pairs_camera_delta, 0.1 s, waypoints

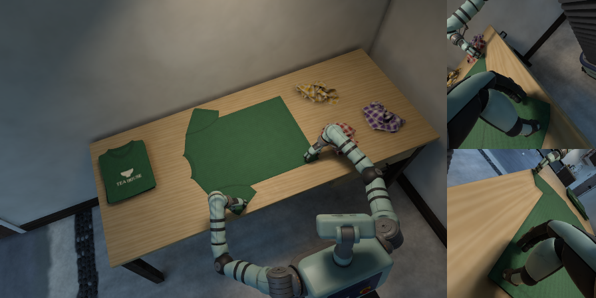R 488 45 1746, 10 50 86, -93 35 -10, 42, tips 13 12 104, 18 66 105, 4 67 105. L 79 306 1638, 10 50 86, -93 35 -10, 42, tips 13 -13 104, 18 -67 105, 4 -67 105. Base. Camera 2394, -9 -50 -86

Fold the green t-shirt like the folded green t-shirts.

R: position x=+0 y=+0 z=+1 rotation rx=+0.1 ry=+0.1 rz=+0.1 grip=-1 thumb thumb_x=+0 thumb_y=+0 thumb_z=+0 index index_x=+0 index_y=+0 index_z=+0 middle middle_x=+0 middle_y=+0 middle_z=+0 | L: position x=+0 y=+1 z=+2 rotation rx=+0.0 ry=-0.1 rz=-0.1 grip=-1 thumb thumb_x=+0 thumb_y=+0 thumb_z=+0 index index_x=+0 index_y=+0 index_z=+0 middle middle_x=+0 middle_y=+1 middle_z=+1 | base forward=+0 left=-1 turn_left=+0.0
